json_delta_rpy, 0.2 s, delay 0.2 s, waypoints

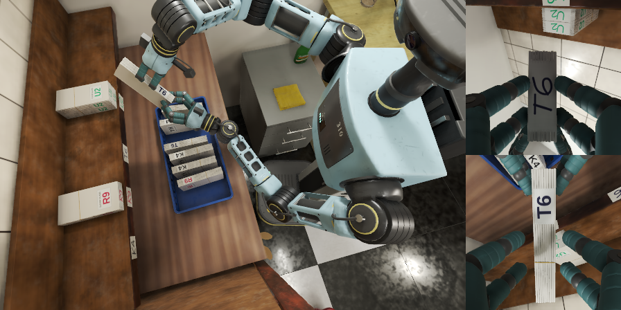R 612 -155 366, 52 -9 -85, 33 94 10, 35, tips 18 -25 131, 19 26 131, -19 26 131, -19 -26 131. L 598 -138 260, 89 -36 27, 35 93 8, 20, tips 19 17 130, 19 -19 131, -19 -19 131, -19 17 130. Base. Camera 374 262 857, 1 -34 -94, -100 -1 0

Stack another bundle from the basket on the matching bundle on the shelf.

{"right": {"position": {"x": -8.7, "y": -1.2, "z": -5.3}, "rotation": {"roll": 6.7, "pitch": 1.3, "yaw": -11.4}, "grip": 0.31, "thumb": {"thumb_x": 0.0, "thumb_y": -0.1, "thumb_z": 0.0}, "index": {"index_x": 0.0, "index_y": 0.4, "index_z": -0.1}, "middle": {"middle_x": 0.0, "middle_y": 0.1, "middle_z": -0.1}, "ring": {"ring_x": 0.0, "ring_y": 0.7, "ring_z": -0.1}}, "left": {"position": {"x": 12.1, "y": 15.9, "z": 0.9}, "rotation": {"roll": -8.6, "pitch": 3.4, "yaw": -0.8}, "grip": 0.05, "thumb": {"thumb_x": -0.1, "thumb_y": -23.7, "thumb_z": -11.4}, "index": {"index_x": 0.0, "index_y": 35.8, "index_z": -19.9}, "middle": {"middle_x": 0.0, "middle_y": 35.5, "middle_z": -19.8}, "ring": {"ring_x": 0.0, "ring_y": -32.7, "ring_z": -19.0}}, "base": {"forward": 0.8, "left": -0.4, "turn_left": 0.0}}
